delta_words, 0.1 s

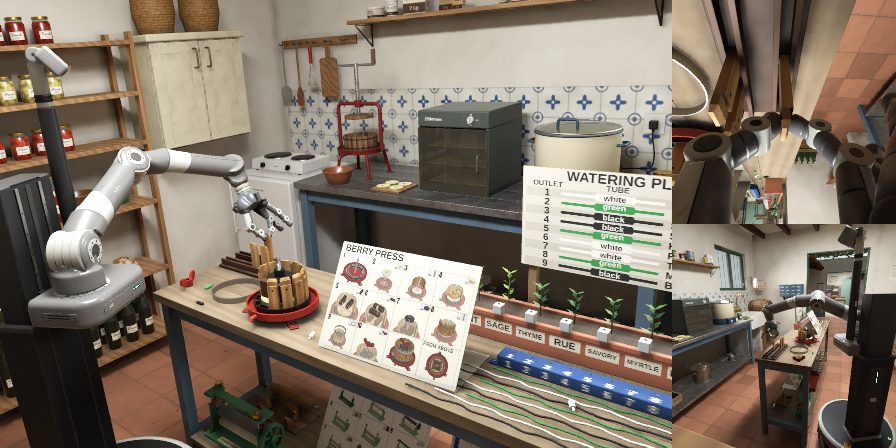R -316 659 2037, 38 89 -25, 63 -5 77, 2, tips 0 -12 175, 30 102 173, 0 13 177, -30 102 173. Base. Camera 799, -2 30 95, 100 8 0

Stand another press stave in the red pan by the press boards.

R right 1 up 11 near 1 cw 1 close 2t500523488i500494502m500464478r500493503 B500500500
